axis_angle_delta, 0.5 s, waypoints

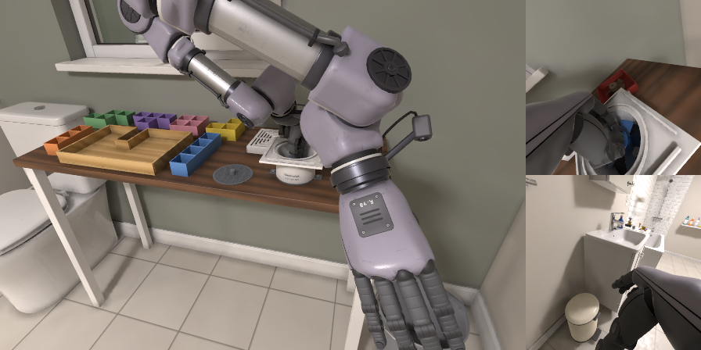R 606 -69 133, 41 15 -90, 35 -94 0, 96, tips 15 -12 123, 26 105 124, 5 106 125, -16 106 122, -40 102 103. L 305 329 69, -1 -1 -100, -2 -100 1, 18, tips 15 -29 125, 22 -61 126, 5 -63 125, -12 -43 56, -28 -40 51. Base. Camera 553 -344 427, -40 76 -51, 90 44 -3

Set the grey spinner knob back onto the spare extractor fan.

right position: 0.0 0.0 0.0; thumb: 0.0 0.0 0.0
left position: -0.2 -0.2 -0.1; rotation: 0.00 -0.01 -1.00 59.6; gripper: 0.2; thumb: 0.2 -2.1 -0.7; index: -0.1 1.5 -0.5; middle: 0.0 0.8 -0.3; ring: 0.0 0.0 0.0; little: 0.0 0.0 0.0
base: 0.0 0.0 0.0
